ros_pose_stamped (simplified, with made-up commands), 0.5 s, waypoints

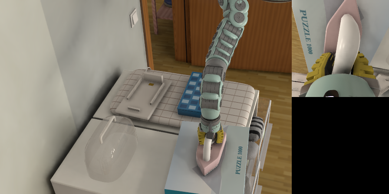R 528 310 172, 1 1 -100, 91 -42 0, 33. Camera 1145 1253 1329, -29 -71 -64, -89 45 -10
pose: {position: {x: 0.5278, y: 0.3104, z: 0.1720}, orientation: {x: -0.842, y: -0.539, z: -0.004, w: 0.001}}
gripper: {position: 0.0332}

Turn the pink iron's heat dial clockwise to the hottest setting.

pose: {position: {x: 0.5277, y: 0.3105, z: 0.1718}, orientation: {x: -0.843, y: -0.539, z: -0.004, w: 0.001}}
gripper: {position: 0.0205}
